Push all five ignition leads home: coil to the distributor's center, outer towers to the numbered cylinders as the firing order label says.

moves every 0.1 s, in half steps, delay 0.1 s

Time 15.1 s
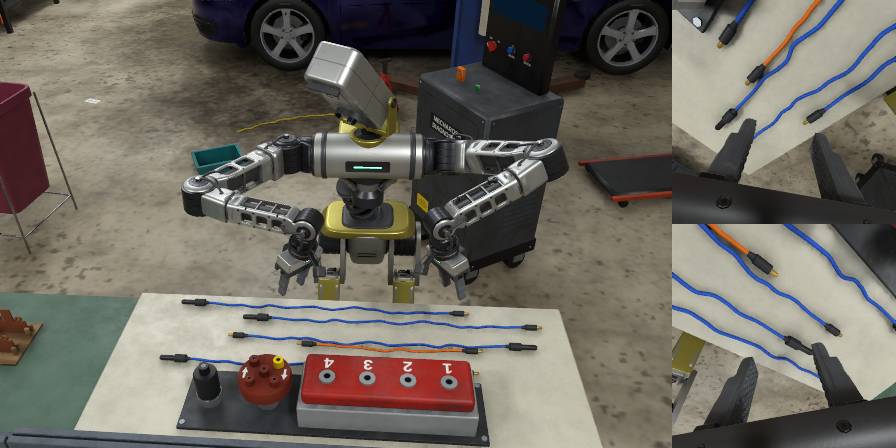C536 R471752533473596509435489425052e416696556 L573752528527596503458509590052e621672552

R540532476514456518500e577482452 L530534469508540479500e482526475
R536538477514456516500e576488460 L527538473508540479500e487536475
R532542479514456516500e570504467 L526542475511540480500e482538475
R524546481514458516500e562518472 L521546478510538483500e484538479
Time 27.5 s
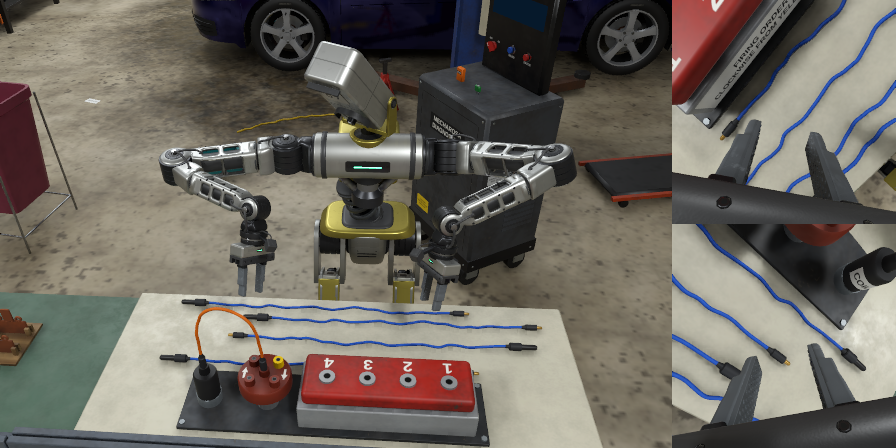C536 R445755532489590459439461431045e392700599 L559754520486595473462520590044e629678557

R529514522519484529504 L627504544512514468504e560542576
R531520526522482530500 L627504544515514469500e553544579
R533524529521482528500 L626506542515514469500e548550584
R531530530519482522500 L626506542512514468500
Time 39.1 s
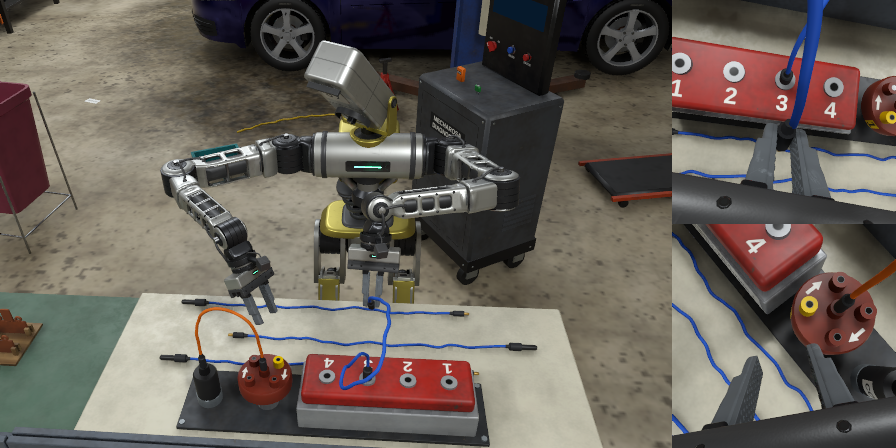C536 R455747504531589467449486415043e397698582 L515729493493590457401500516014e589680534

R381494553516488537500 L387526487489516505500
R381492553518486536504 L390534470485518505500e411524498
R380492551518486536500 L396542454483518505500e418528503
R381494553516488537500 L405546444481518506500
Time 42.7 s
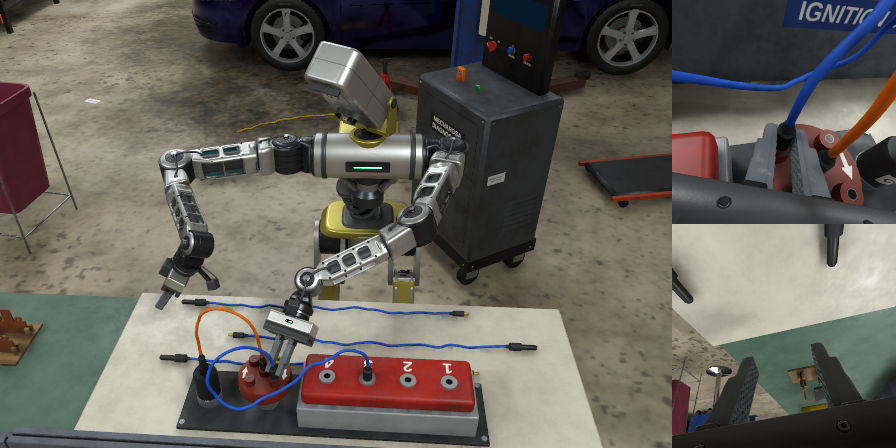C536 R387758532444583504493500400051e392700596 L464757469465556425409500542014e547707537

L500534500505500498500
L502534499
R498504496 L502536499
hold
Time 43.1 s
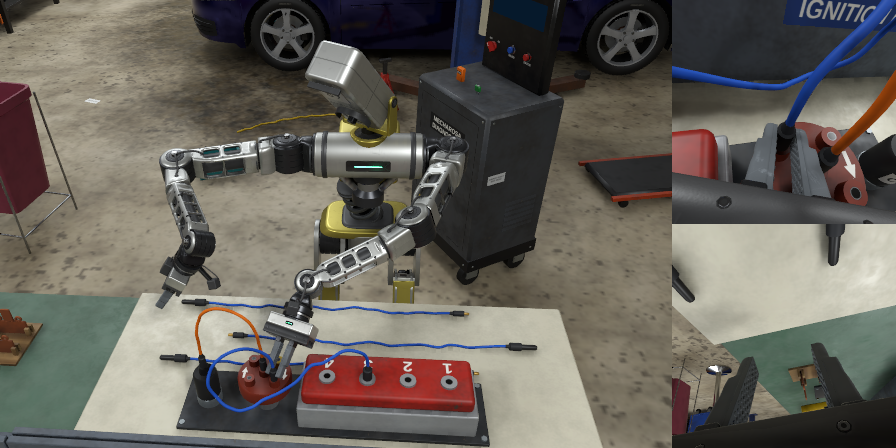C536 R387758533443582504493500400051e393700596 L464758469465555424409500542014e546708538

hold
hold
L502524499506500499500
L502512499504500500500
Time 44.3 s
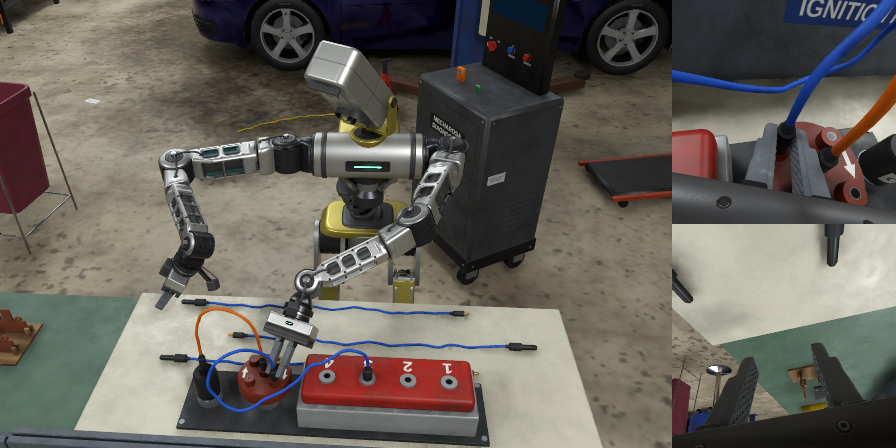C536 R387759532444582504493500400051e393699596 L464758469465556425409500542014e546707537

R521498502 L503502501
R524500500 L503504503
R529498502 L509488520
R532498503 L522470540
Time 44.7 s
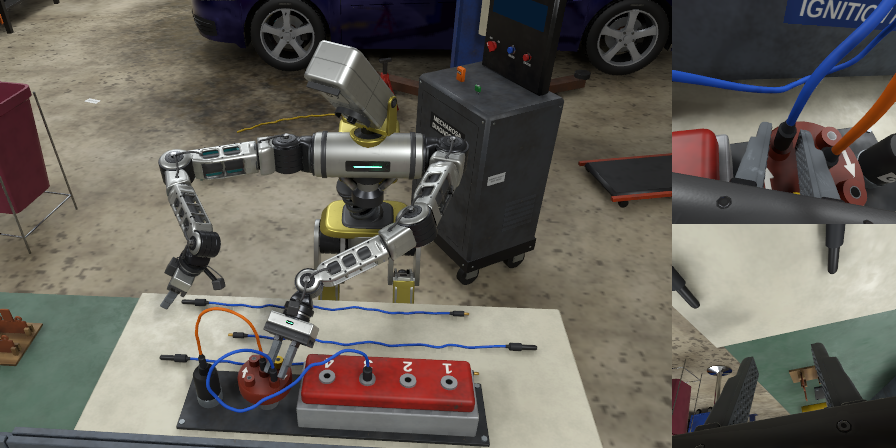C536 R391758532444582504493500400051e393699595 L464758469465556425409500542024e547706537

R537498503 L546462560502504495500
R541496504e501500488 L568462570507508490503e586444477
R545496502497498497500e504494485 L591476562510510483500e594440485
R545496502496498495500 L610496550515514476503e600446493
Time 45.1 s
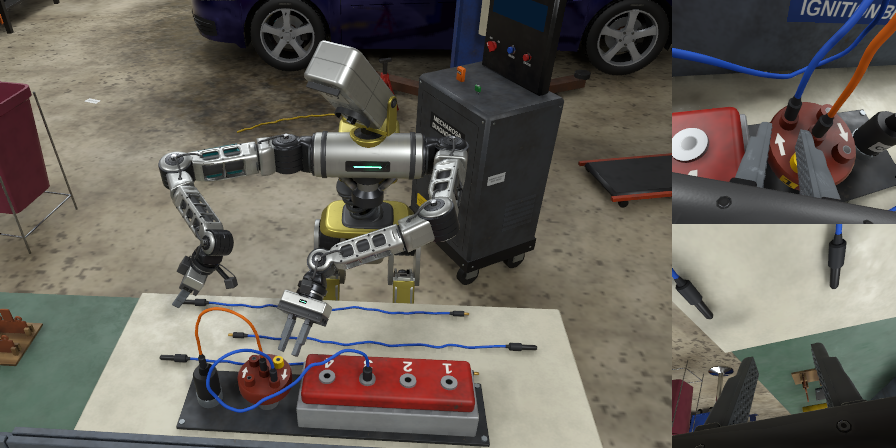C536 R399758533444582504493500400051e394699592 L473751481464559427411502545027e561697532

R545496502496498495500 L617506542518518472500e601452501
R547498501495496494500 L619508541517520470503e596454510
R547498501494496492500 L621510540518520468500e593456518
R545498502495498494500 L621510540521520469503e588460525
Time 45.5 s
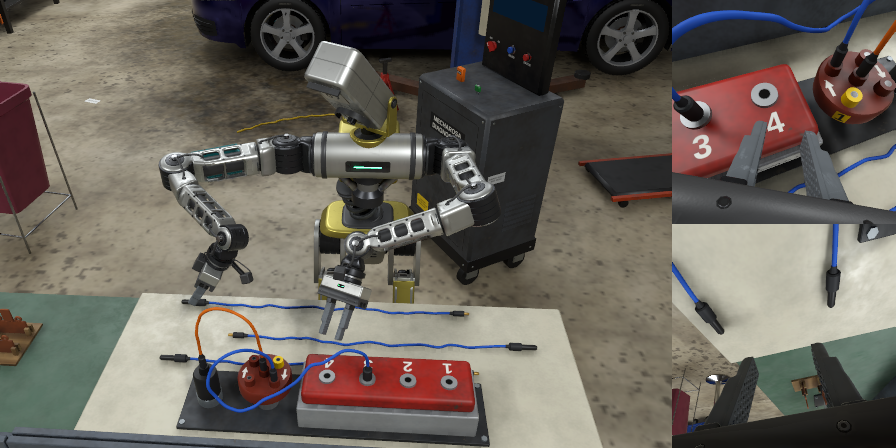C536 R409757533447585500495497400051e394698590 L498750491469573439419513557033e583686532

R545498502497498493500 L621510540521520469500e584462531
R545498502497498493500 L623510540518520468503e579468535
R545498502498498495500 L623508540518520468500e576474538
R545502504500500496500 L623508540520520467500e573480542
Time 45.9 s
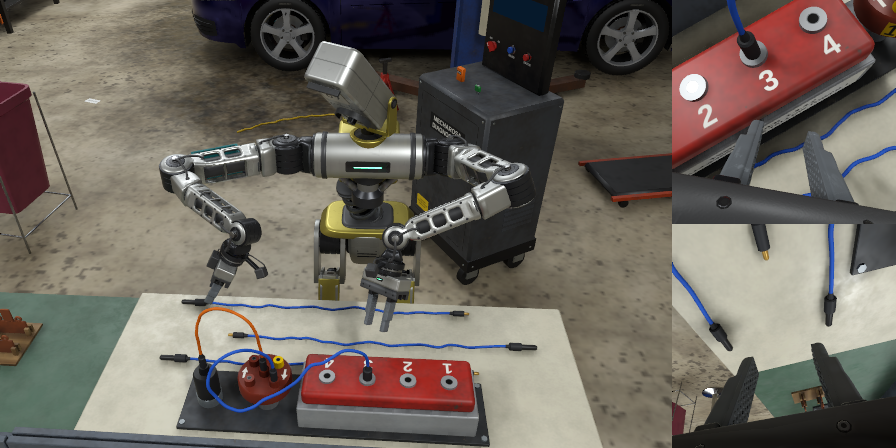C536 R419756534451587496496493400051e395698587 L525752500480586453433522571039e602678538

R545504502500500496500 L623508540520520467500e568484544
R545508502500500496500 L623508540520520467505e564488546
R543512503504502498500 L624506539521520469500e561494548
R540516502505502502500 L624506539521520469503e564506550
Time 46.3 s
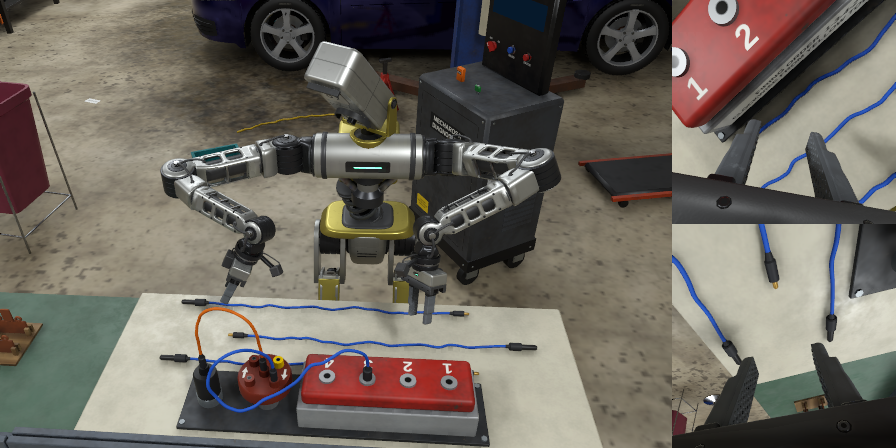C536 R429757534454589495496493400051e398698581 L552753508496595468450526583044e617675548

R535522500505502506500 L624504539518520468500e567528551
R530526500504504509500 L624504539518520468503e563536553
R522530499505504511500e531504456 L625510536520522467500e553540551
R514532498506502513500e531498458 L620518534521522464500e544538544
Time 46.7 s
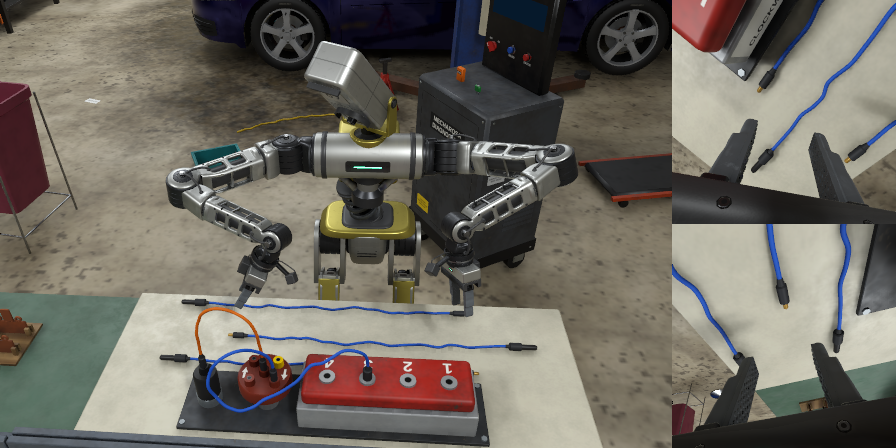C536 R437762534450587500494497400051e403700571 L579754516514597480470523592050e632680559

R507528497505502511500e526502469 L604532528522524462500e522538521
R503526497502502505500e516508482 L585544519524526461500e505534498
R501524497 L561554510524524461500
R501520497 L538556503521522462503
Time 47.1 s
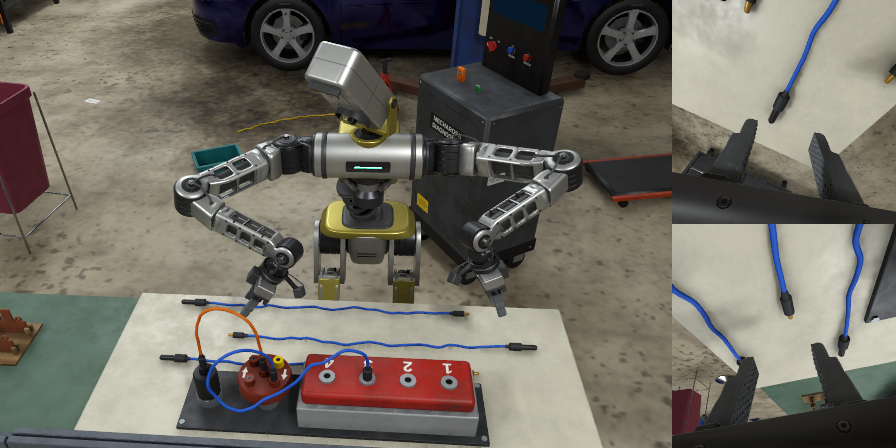C536 R439768534444583504493500400051e409701564 L601761522537592491493513599050e638688565

R501514497 L519546498516518471500
R501510497 L507534497512512482500
L504518498505506491500
L502504499501502497500
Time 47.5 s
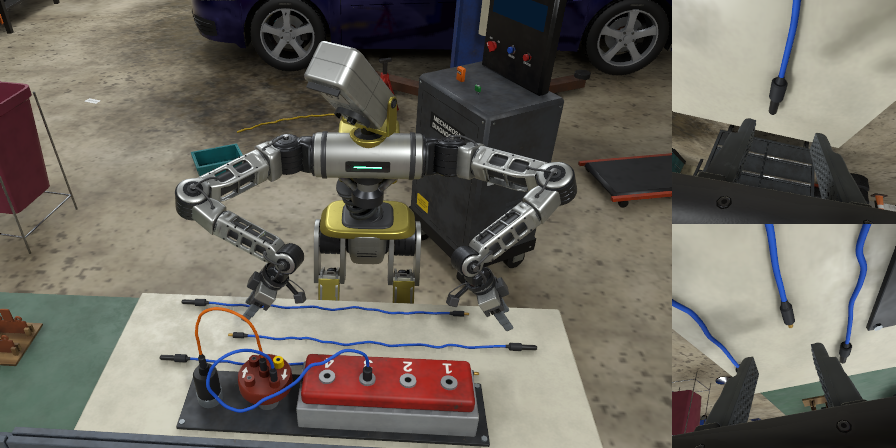C536 R439771533444583504493500400051e410703563 L607771522556583496508500600053e631691556

L500500500
hold
hold
hold
R488524497500500500492 L511524495500500500494e510530507
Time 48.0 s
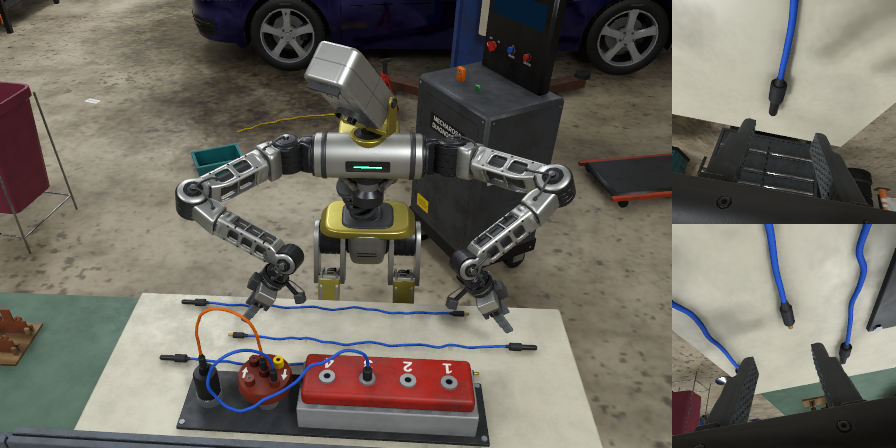C536 R439772533444583504493500400051e410703563 L607772522557582495509500600053e631691555

R475550493501500502481 L524550489500500500485e510546507
R466570493e499518503 L533572485e506548504
R465578491e500526504 L533578481e500548500
R477566493 L523566488
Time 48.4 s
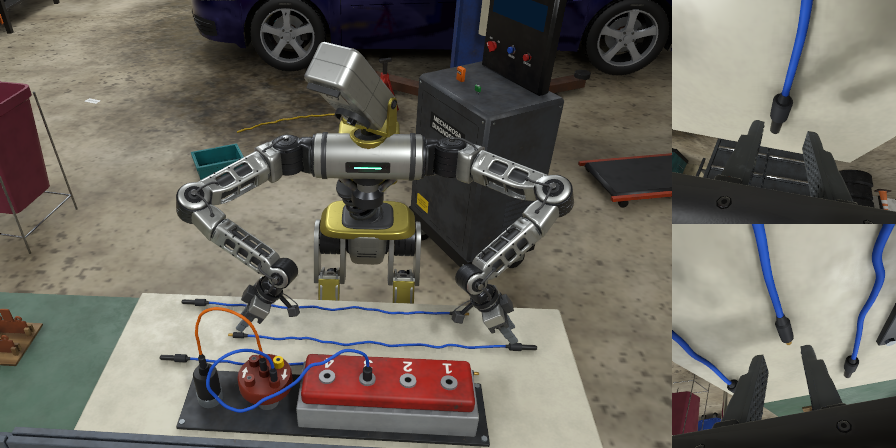C536 R434783532443582504493500400032e409706563 L612783519557582496508499600038e632699556

R490548498 L509546496
R498524501 L502524499
R500506500
hold
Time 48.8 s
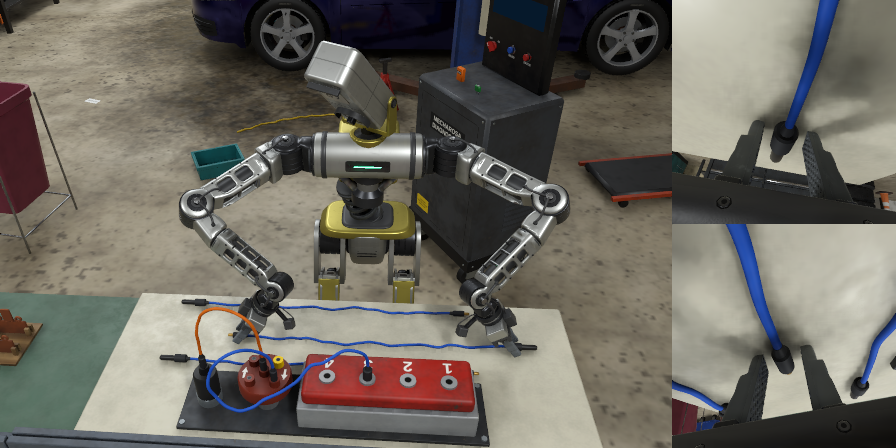C536 R431792531443582504493500400032e410711563 L614792518557582495509500600038e631705555

hold
R500502500500500500467 L498504501500500500462
hold
hold
hold
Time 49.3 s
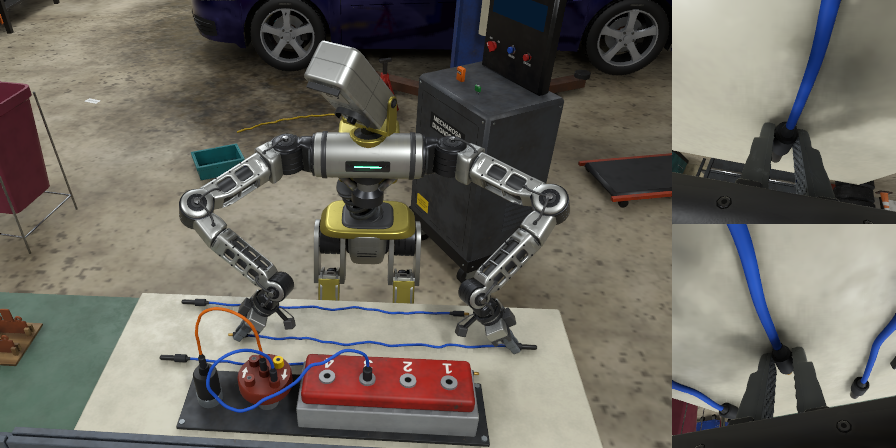C536 R431792532443582504493500400014e410711563 L614791518558582495508500600017e631705555

hold
hold
R504478498495506494500 L487478501495494509500
R507452501490512487500 L473448503492488517500
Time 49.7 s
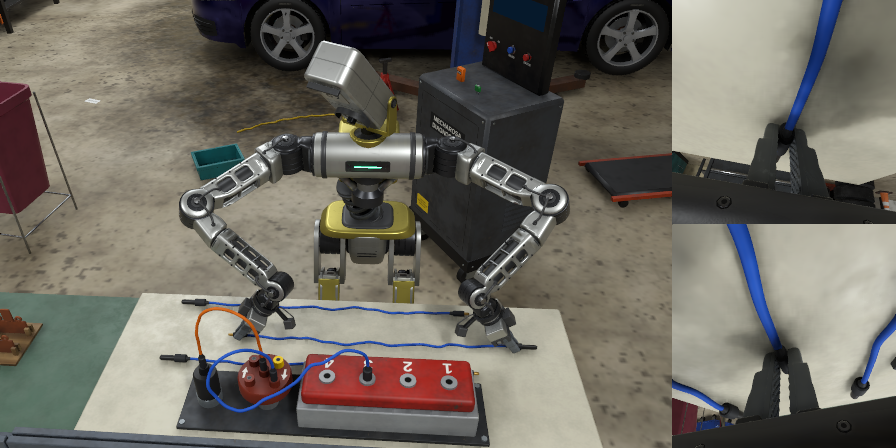C536 R432791531444583504492500400010e410711563 L614791518557582495508500600013e631705555

R511422504487518480500 L457416506489480525500
R513404505482524473500 L442398508485474531500
R517396503481528471500 L432394509483472531500
R519398504481530471500 L423398508485472531500e508464514
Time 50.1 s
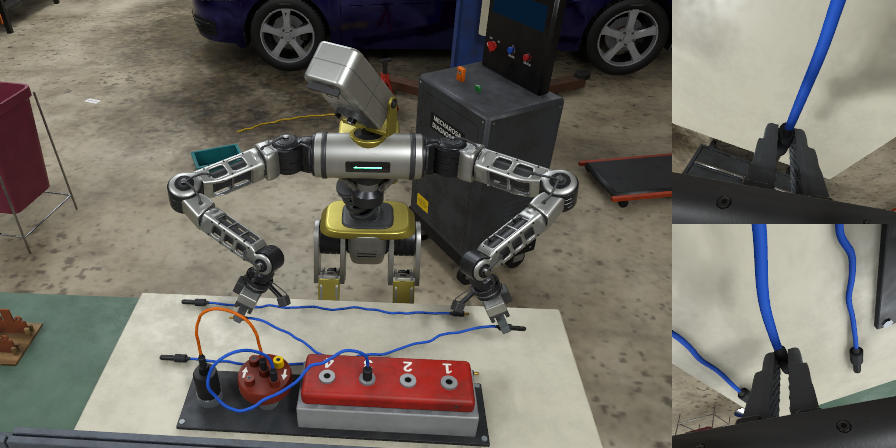C536 R434773532459591501476490403010e403704572 L603772520540591494491510599013e636699561

R521404502480530470500 L414406508485472531500e498466501
R521410502480528470500 L405412507485472531500e495470494
R522416501479528472500 L397420509485472531500e486472482
R523420498479530472500 L391428507485474531500e477474473
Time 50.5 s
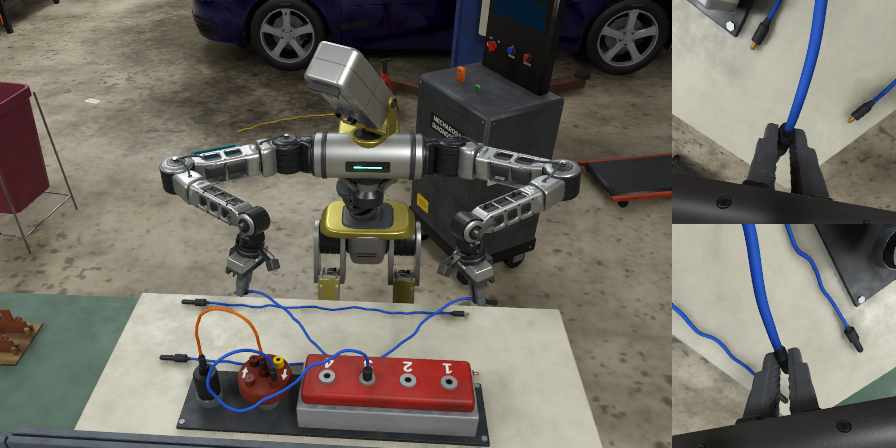C536 R439752533480598492452483414010e396697584 L584751522520597489467517593013e637692562

R524422496480530470500 L388432504485474531500e470472467
R524422494480528470500 L388430504485474531500e465470465
R525420491478528470500 L389430501483474531500e459464466
R523418488478528470500 L390428499485474531500
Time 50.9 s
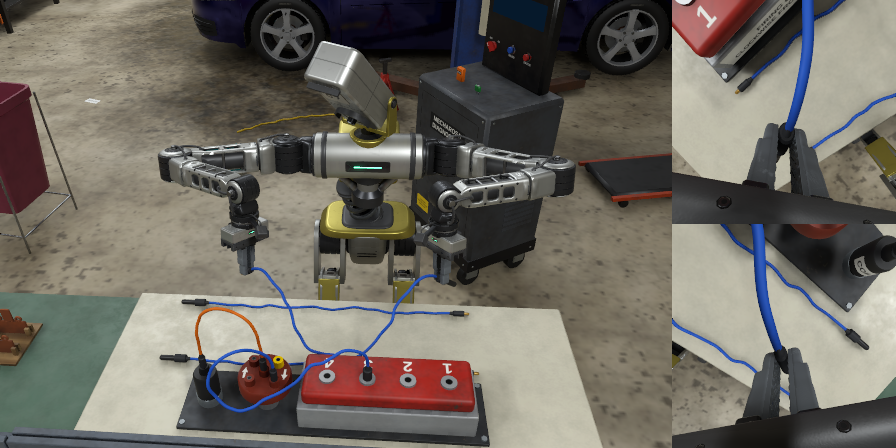C536 R444734532498598479431483430010e394694591 L559736523500598480445517582013e630685555

R523414483480528470500 L390426494484476529500
R523412477480528470500 L393424491484476529500
R521408464478530470500 L395422485486476528500
R522412451479528472500e508476483 L397422480486476528500e433454477
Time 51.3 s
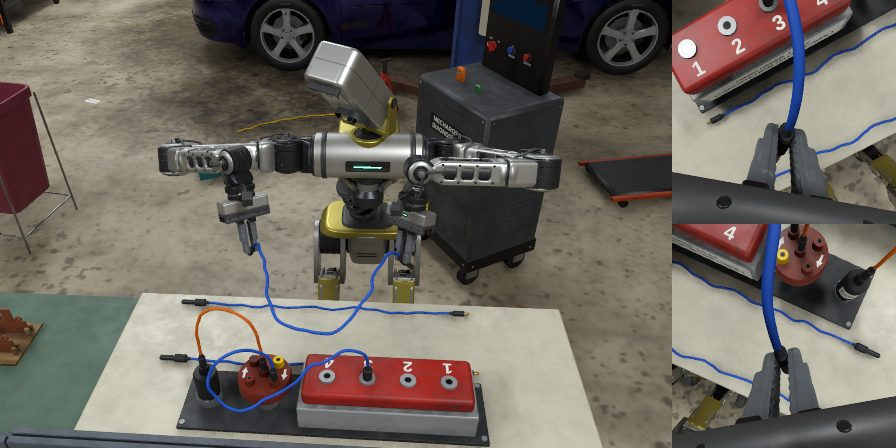C536 R449715527513591462414491449010e393692595 L535719522484593468428511568013e617677547

R516448427488520479500 L395428475486478528500e424454481
R511492412497514488500 L394438468489480525500
R506546419504508498500 L398478458496484515500
R501586438508502503500 L411526452502492505500
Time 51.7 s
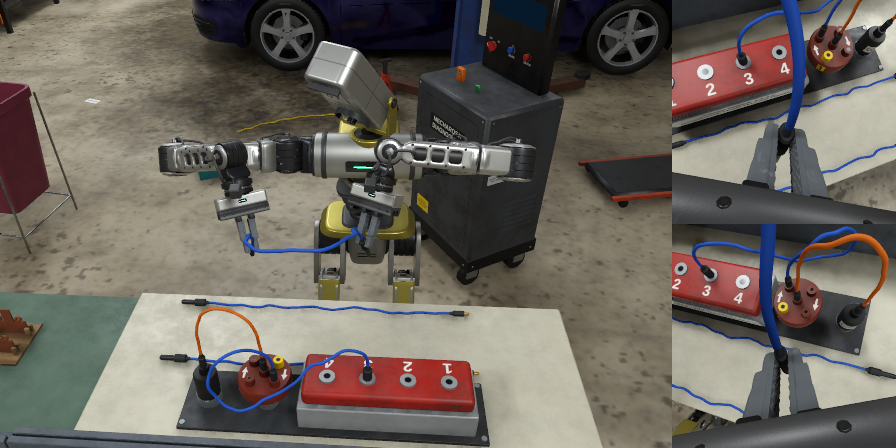C536 R452707511519587454407500463010e396687587 L512705516474586457416501554013e600667542

R497606458509498505500 L441574456508496499500
R498612470509498505500 L470608463508500494500e462548473
R497610469509500505500 L490624467508502494500e479556477
R497602458 L500624465508500494500e487560480
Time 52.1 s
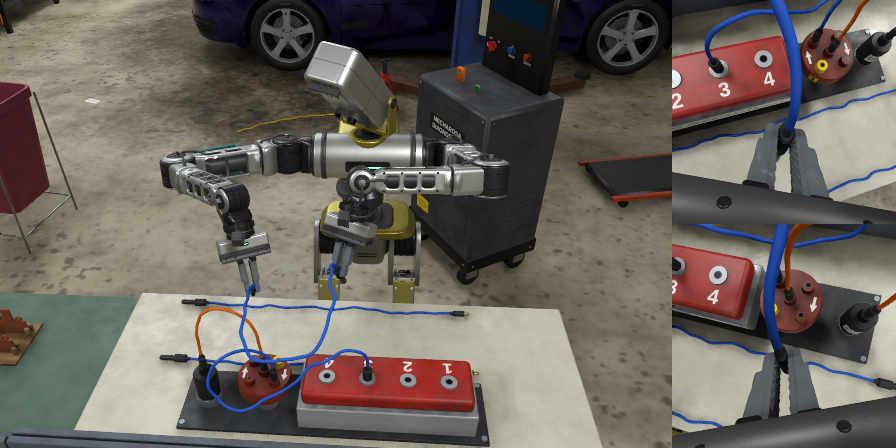C536 R452730502516590460407500463010e398692580 L500722507476589461415500552013e585673536

R496584436498500501500 L501608443504500498500e488560483
R495564415492500497500e526518456 L496584417495500502500e488554488
R495540404489500494500e530514454 L493548396484500509500e490542491
R495520404485500496500e531514456 L492516388479500512500e491530495
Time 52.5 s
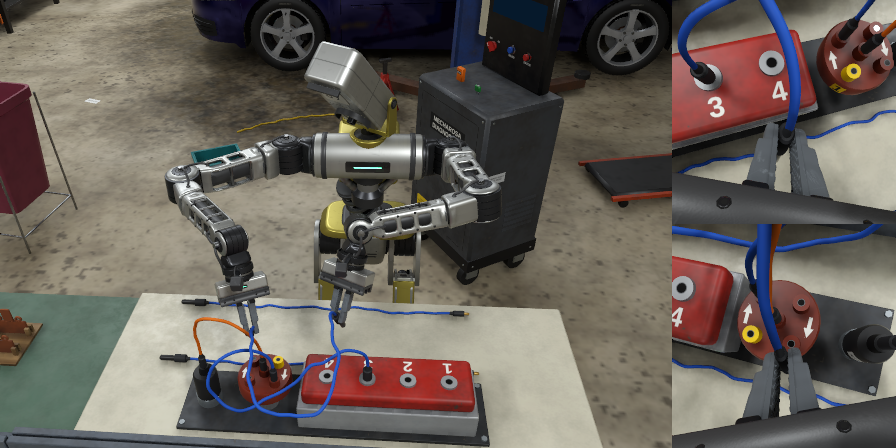C536 R450747486517589459407500463010e403697572 L499744493476589461414500552013e582686532

R497506425486500498500e527512466 L494500408481500511500e489520496
R499502448489500496500e517506479 L497494438486500508500
R499498474e508504492 L499494468
R499498492
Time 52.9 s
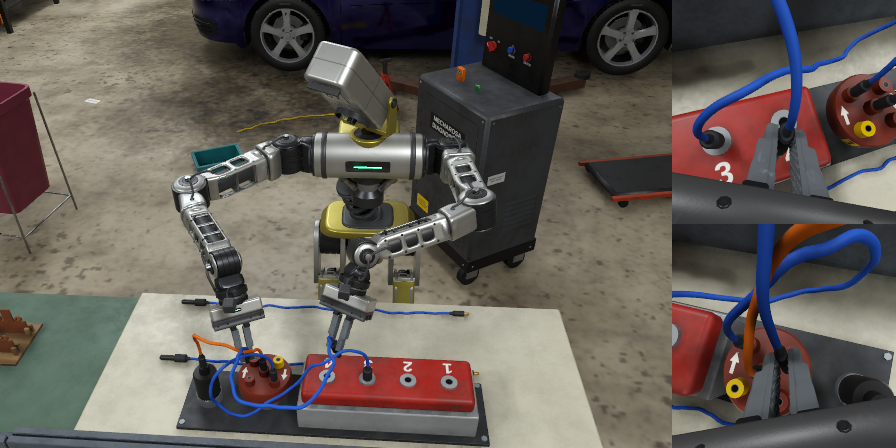C536 R450749472519585451407500463010e408700564 L498744475470582451414500552013e580691531

hold
hold
hold
R502504499492500497500 L496500495493502503500
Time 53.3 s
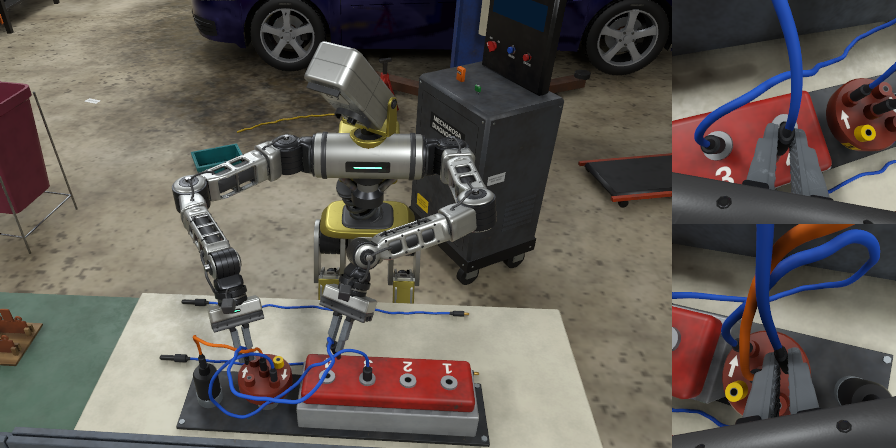C536 R450749471519585451407500463010e409700564 L497744475470582451415500552013e579692531

R501506497482500493500 L492502492484502509500
R501510497474500490500 L489504490477500512500
R501510497468500486500 L487502486474500516500
R500510496465500485500 L485502487472500517500
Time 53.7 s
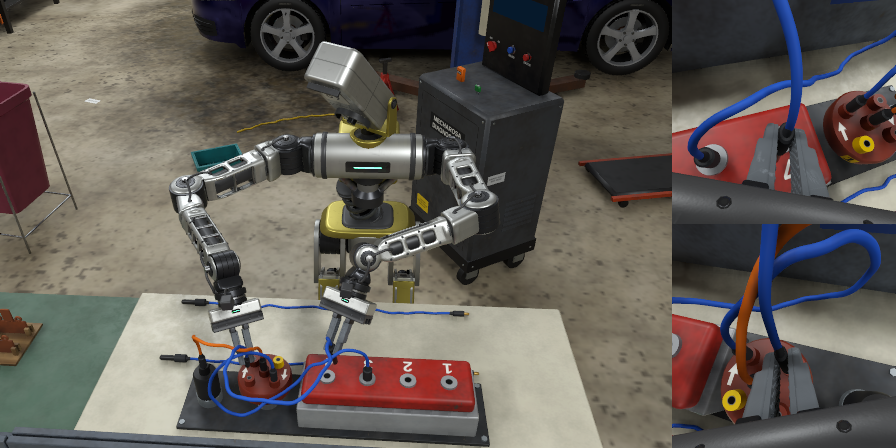C536 R450750471524575439407499463010e405703568 L495744473464572441415500552013e581693531

R499510498468498486500 L486504489474500516500
R500514500476498491500 L490510491479502512500
R500518500484500494500 L493514494488502508500
R502512499 L497510499495500502500
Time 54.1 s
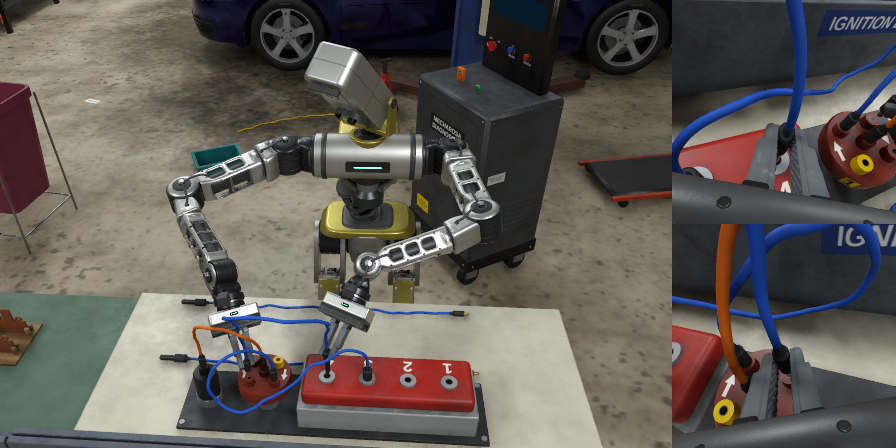C536 R450753470530558425407500463013e401708575 L493746471457557431415500553013e584699531

R500504500497500499500
R500500500
hold
hold
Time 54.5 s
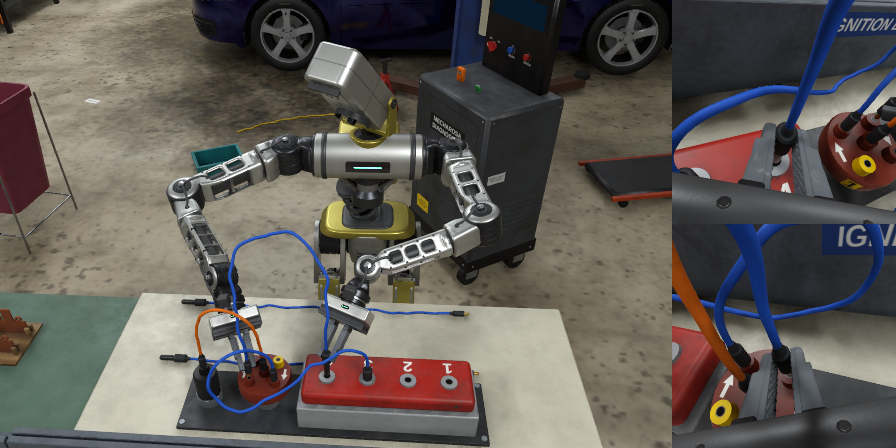C536 R450754470531556423407500463014e401709576 L493747471457556430415501553017e584701531

R500502500 L500506500501500502500e500498500
R499504498 L500514500
R499508498 L499516498
R500510500 L500516500502500499500
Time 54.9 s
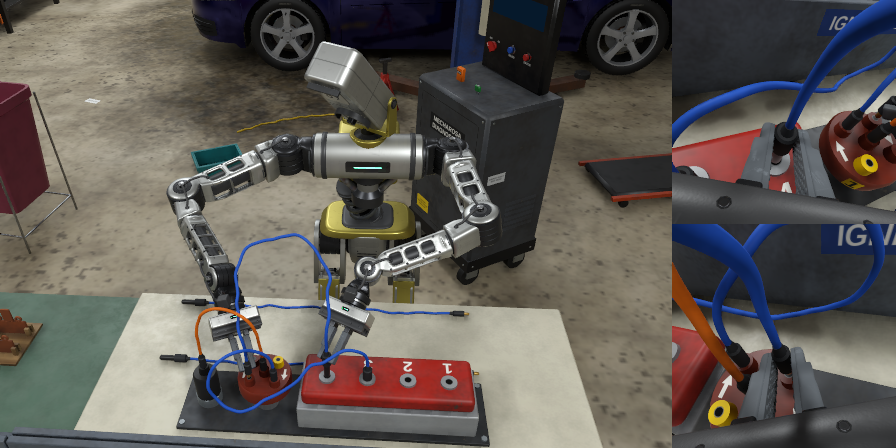C536 R450755470531556423407500463014e401710576 L493749470456556430415500553019e584701531

R500512500 L500520500
R500514500 L499528498
R500516500 L500530500502500499500
R500522500503500501500 L500536500
